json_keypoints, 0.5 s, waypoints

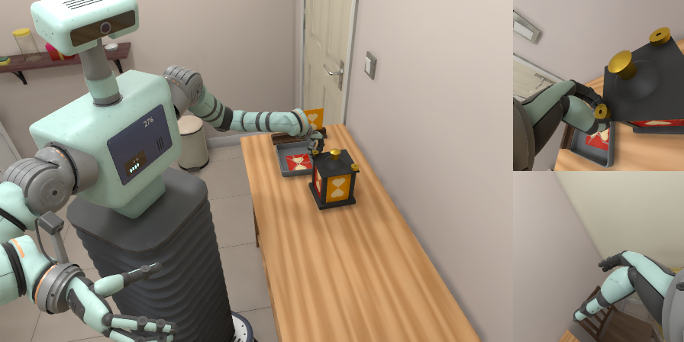R 445 -341 582, 61 75 -26, 77 -63 1, 81, tips 13 -10 103, 18 89 104, 3 90 105. L 309 544 176, -1 1 -100, -29 -96 -1, 21, tips 12 -22 104, 20 -57 105, 5 -56 104. Base. Camera 709 -501 1008, -41 65 -63, 87 49 -6
{"right": {"points": [371.7, -430.0, 613.9, 406.2, -308.7, 581.9, 484.0, -372.5, 582.5], "thumb": [12.6, -10.3, 103.3], "index": [17.8, 89.0, 104.3], "middle": [3.4, 89.6, 105.3]}, "left": {"points": [309.4, 542.3, 295.8, 302.6, 523.7, 175.7, 314.5, 563.4, 176.0], "thumb": [12.5, -22.1, 103.9], "index": [19.9, -56.5, 105.2], "middle": [5.5, -55.7, 104.4]}, "base": [0.0, 0.0, 0.000]}

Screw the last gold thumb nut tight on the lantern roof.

{"right": {"points": [372.1, -429.3, 613.7, 406.7, -308.0, 581.5, 484.5, -371.8, 582.1]}, "left": {"points": [309.0, 543.4, 295.3, 295.5, 539.1, 175.4, 320.9, 546.3, 175.2], "thumb": [13.5, -33.4, 101.2], "index": [18.9, -49.7, 103.0], "middle": [5.4, -50.8, 102.7]}, "base": [0.2, -0.1, 0.000]}
